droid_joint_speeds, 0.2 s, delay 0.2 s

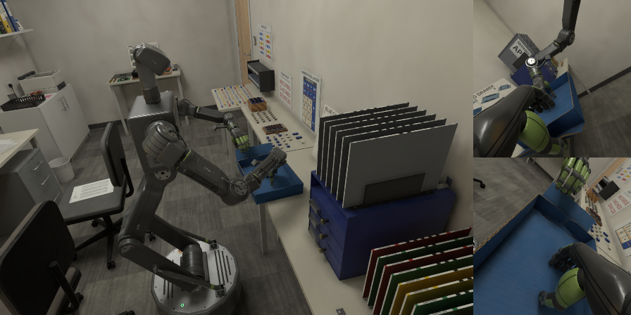R joints 44 15 -53 74 70 -68 -52, 478 9 17, 1 1 -100, 2 100 1, 51, tips 15 13 125, 21 79 126, 4 80 125, -13 80 121, -27 82 110. L joints 15 66 -37 98 135 -53 -93, 377 229 85, 10 -48 -87, -16 86 -49, 65, tips 15 -5 124, 21 -85 125, 4 -86 125, -12 -86 122, -28 -88 109. Torso joints 447. Base. Camera 180 -1101 834, 11 86 -50, 98 -19 -10

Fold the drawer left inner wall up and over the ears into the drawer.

[0.00, 0.00, 0.00, 0.00, 0.00, 0.00, 0.00, 0.45, 0.000, 0.000, 0.000, 0.000, 0.000, 0.000, 0.000, 0.000, 0.000, 0.000, 0.000, 0.000, 0.000, 0.000, 0.000, 0.73, -0.27, -0.53, 0.33, -1.36, 0.01, 1.64, 0.30, 0.000, 0.000, 0.000, 0.000, 0.000, 0.000, 0.000, 0.000, 0.000, 0.000, -0.005, 0.000, 0.000, 0.000, 0.000, 0.000, 0.000, 0.000, 0.00]
